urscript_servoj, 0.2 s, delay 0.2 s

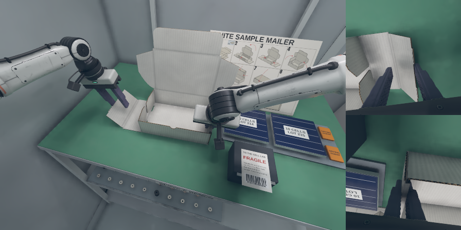R joints 103 26 -126 108 60 -62 108, 523 -143 897, 47 -10 -88, 23 97 1, 9. L joints 81 35 -84 64 90 -74 16, 618 222 920, 14 -21 -97, 22 96 -18, 49. Torso joints 405. Base. Head 0 48. Camera 146 1 1372, 67 0 -74, 0 -100 0
servoj([1.7983, 0.4497, -2.1998, 1.8905, 1.0448, -1.0884, 1.8847]) # right
rq_move(237) # right
servoj([1.4053, 0.6076, -1.4658, 1.1123, 1.5681, -1.2984, 0.2708]) # left
rq_move(158) # left
set_torso([0.405])
set_base([0.000, 0.000, 0.0000])
set_head([-0.0008, 0.8363])

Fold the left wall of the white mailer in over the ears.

servoj([1.7759, 0.4436, -2.2098, 1.8695, 1.0384, -1.0752, 1.8871]) # right
rq_move(243) # right
servoj([1.3933, 0.5798, -1.4520, 1.1159, 1.5766, -1.2982, 0.2914]) # left
rq_move(216) # left
set_torso([0.404])
set_base([0.000, 0.000, -0.0003])
